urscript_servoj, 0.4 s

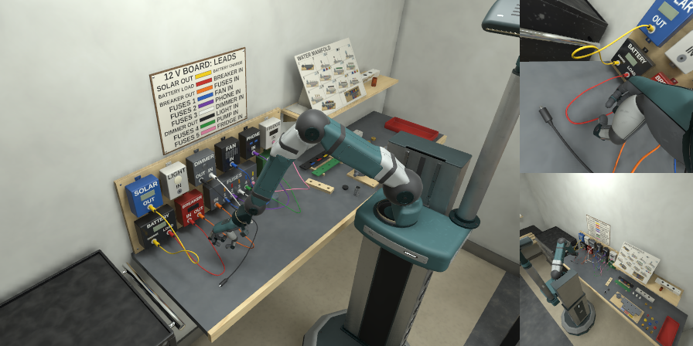R joints 56 51 106 -15 10, 400 -466 928, 10 4 -99, 43 -90 0, 9, tips 18 29 106, 18 65 108, 7 43 74. Torso joints 777. Base. Camera 1028 307 1951, -60 -56 -57, -68 73 0
servoj([0.9761, 0.8881, 1.8588, -0.2634, 0.1827])
rq_move(230)
set_thumb([0.018, 0.029, 0.106])
set_index([0.018, 0.065, 0.108])
set_middle([0.007, 0.043, 0.074])
set_torso([0.777])
set_base([0.000, 0.000, 0.0000])

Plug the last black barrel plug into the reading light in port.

servoj([0.8896, 1.0522, 1.9387, -0.6055, 0.7487])
set_middle([0.006, 0.043, 0.075])
set_base([0.000, 0.000, -0.0003])
